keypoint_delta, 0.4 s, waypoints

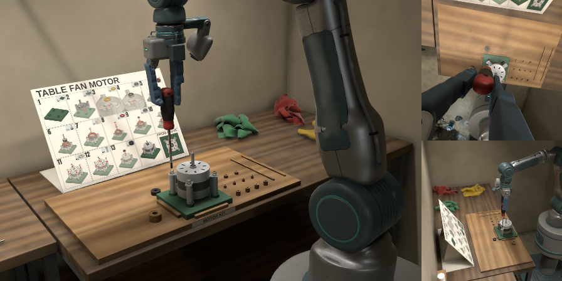R -95 299 1088, 0 100 0, 88 0 47, 31. Base. Camera 579, -1 35 94, 100 2 0

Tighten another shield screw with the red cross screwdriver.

R498504504507501505492501497 B500500500
